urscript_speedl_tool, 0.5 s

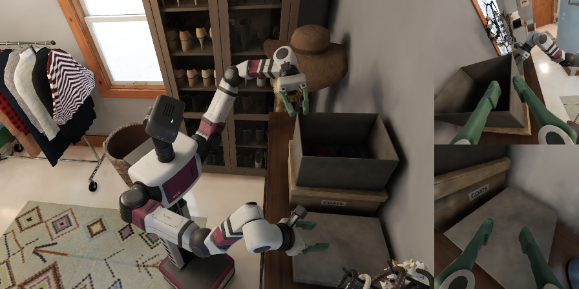R 216 755 357, 81 53 24, 29 0 -96, 51. L 208 552 674, 7 35 -94, -99 10 -3, 25. Camera 2193, -6 71 70, 100 9 0

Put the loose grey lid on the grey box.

speedl(in_tool([-0.001, 0.000, 0.000, 0.00, 0.00, 0.00]), a=5) # right
rq_move(126) # right
speedl(in_tool([0.011, 0.114, 0.000, -0.26, 0.05, 0.29]), a=5) # left
rq_move(191) # left
